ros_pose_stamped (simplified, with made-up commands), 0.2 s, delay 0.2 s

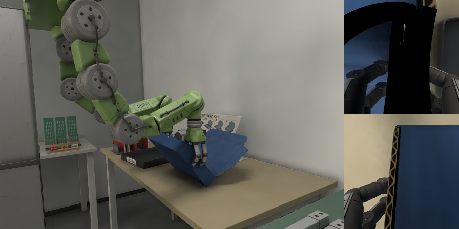R 486 -154 116, -1 -1 -100, 0 100 -1, 8, tips 18 -8 139, 18 16 142, -18 14 142, -18 -9 145. L 513 161 116, 0 0 -100, 0 100 0, 10, tips 18 15 142, 18 -12 142, -18 -12 142, -18 14 143. Base. Camera -42 -906 388, 49 87 -7, 87 -50 -4
right_pose: {position: {x: 0.4864, y: -0.1541, z: 0.1164}, orientation: {x: -0.001, y: -1.000, z: 0.003, w: 0.003}}
right_gripper: {position: 0.0079}
right_thumb: {thumb_x: 0.0184, thumb_y: -0.0083, thumb_z: 0.1393}
right_index: {index_x: 0.0184, index_y: 0.0156, index_z: 0.1425}
right_middle: {middle_x: -0.0184, middle_y: 0.0142, middle_z: 0.1420}
right_ring: {ring_x: -0.0184, ring_y: -0.0086, ring_z: 0.1447}
left_pose: {position: {x: 0.5130, y: 0.1611, z: 0.1156}, orientation: {x: -0.002, y: -1.000, z: -0.002, w: 0.001}}
left_gripper: {position: 0.0102}
left_thumb: {thumb_x: 0.0183, thumb_y: 0.0147, thumb_z: 0.1424}
left_index: {index_x: 0.0184, index_y: -0.0116, index_z: 0.1420}
left_middle: {middle_x: -0.0184, middle_y: -0.0119, middle_z: 0.1417}
left_ring: {ring_x: -0.0184, ring_y: 0.0143, ring_z: 0.1427}
base: {forward: 0.0000, left: 0.0000, turn_left: 0.000}

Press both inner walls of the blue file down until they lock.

right_pose: {position: {x: 0.4746, y: -0.1543, z: 0.0974}, orientation: {x: -0.006, y: -1.000, z: 0.001, w: -0.003}}
right_gripper: {position: 0.0044}
right_thumb: {thumb_x: 0.0184, thumb_y: -0.0067, thumb_z: 0.1383}
right_index: {index_x: 0.0184, index_y: 0.0126, index_z: 0.1424}
right_middle: {middle_x: -0.0184, middle_y: 0.0129, middle_z: 0.1415}
right_ring: {ring_x: -0.0184, ring_y: 0.0004, ring_z: 0.1397}
left_pose: {position: {x: 0.5049, y: 0.1591, z: 0.0983}, orientation: {x: -0.007, y: -1.000, z: -0.002, w: 0.002}}
left_gripper: {position: 0.0079}
left_thumb: {thumb_x: 0.0182, thumb_y: 0.0117, thumb_z: 0.1414}
left_index: {index_x: 0.0184, index_y: -0.0122, index_z: 0.1419}
left_middle: {middle_x: -0.0184, middle_y: -0.0120, middle_z: 0.1417}
left_ring: {ring_x: -0.0184, ring_y: 0.0128, ring_z: 0.1422}
base: {forward: -0.0001, left: -0.0002, turn_left: 0.000}
